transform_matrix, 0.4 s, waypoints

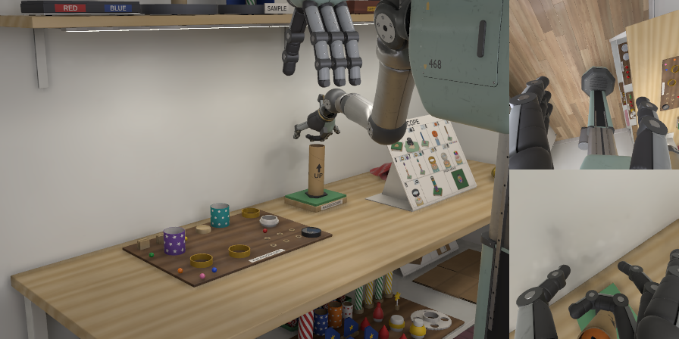R -95 -965 212, -3 -77 -63, -98 14 -13, 73, tips 0 -46 145, 23 104 128, 0 44 147, -23 -22 98. L 475 98 553, 0 0 -100, 0 -100 0, 126, tips 0 76 145, 23 -74 147, 0 -74 147, -23 -74 147. Base. Camera 894 872 634, -38 -89 -25, -92 39 0
right matrix: -0.195 -0.980 -0.027 -0.095 -0.617 0.144 -0.774 -0.965 0.763 -0.134 -0.633 0.212; gripper: 0.073; thumb: 0.000 -0.046 0.145; index: 0.023 0.104 0.128; middle: 0.000 0.044 0.147; ring: -0.023 -0.022 0.098
left matrix: 1.000 0.000 -0.002 0.475 0.000 -1.000 0.002 0.098 -0.002 -0.002 -1.000 0.553; gripper: 0.126; thumb: 0.000 0.076 0.145; index: 0.023 -0.074 0.147; middle: 0.000 -0.074 0.147; ring: -0.023 -0.074 0.147
base: 0.000 0.000 0.000

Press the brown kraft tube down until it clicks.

right matrix: -0.194 -0.981 -0.031 -0.096 -0.613 0.146 -0.776 -0.965 0.766 -0.131 -0.630 0.160
left matrix: 1.000 -0.001 -0.001 0.476 -0.001 -1.000 0.001 0.099 -0.001 -0.001 -1.000 0.552
base: 0.000 0.000 -0.001
